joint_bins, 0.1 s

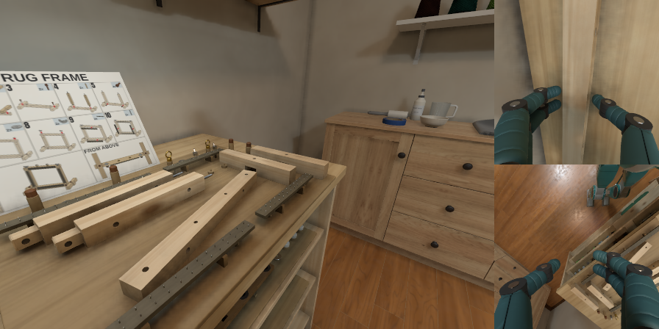R joints 95 91 -49 124 119 -106 -29, 330 -285 332, 0 -1 -100, 0 100 -1, 48, tips 0 -33 146, 12 32 146, -12 32 146. L joints 78 87 -114 50 135 -41 1, 445 742 39, 26 18 -95, -77 -56 -31, 46, tips 0 32 146, 12 -31 146, -12 -31 146. Torso joints 469. Base. Head -13 22. Camera 198 -20 257, 90 -20 -38, -22 -98 0

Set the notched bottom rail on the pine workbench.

128 128 128 128 128 128 128 98 128 128 128 128 128 128 128 128 128 127 128 128 127 128 128 128 93 128 128 128 128 128 128 128 128 128 128 128 128 128 128 128
